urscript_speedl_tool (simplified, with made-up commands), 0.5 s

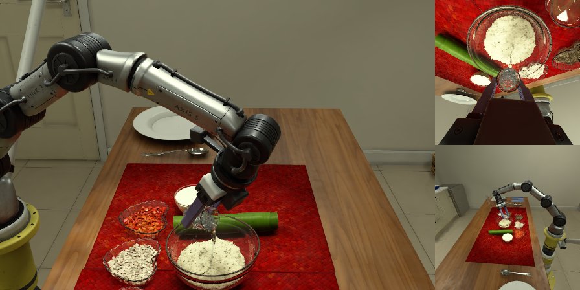R -36 490 664, -38 84 40, -73 0 -69, 44. Camera 613, 0 46 89, 100 1 0

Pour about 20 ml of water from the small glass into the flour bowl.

speedl(in_tool([0.002, 0.000, 0.001, 0.00, -0.14, 0.00]), a=5)
rq_move(150)
